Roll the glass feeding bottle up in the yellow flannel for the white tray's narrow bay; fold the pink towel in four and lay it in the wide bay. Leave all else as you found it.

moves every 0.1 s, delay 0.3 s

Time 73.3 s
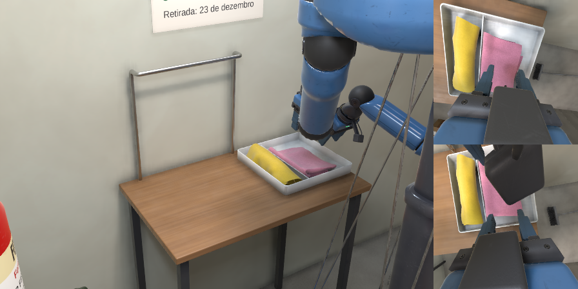C528 R593689619475585546586498551050e669663544 L576690648490598519586499551050e568646559

R501500500
hold
hold
hold
hold
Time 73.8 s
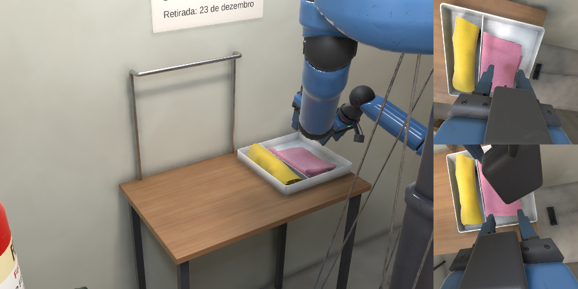C528 R594689618475585547586498551050e669663544 L576690648490598519586499551050e568645560

hold
hold
hold
hold
hold
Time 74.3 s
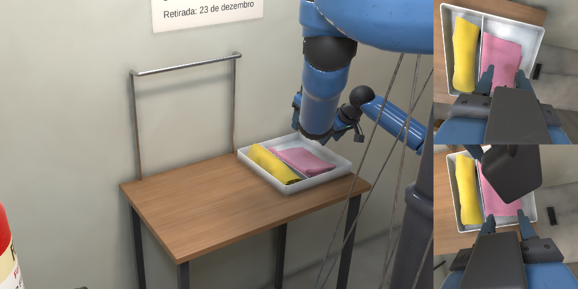C528 R594689618475585547586498551050e669663544 L576690648490598519586499551050e568645560

hold
hold
hold
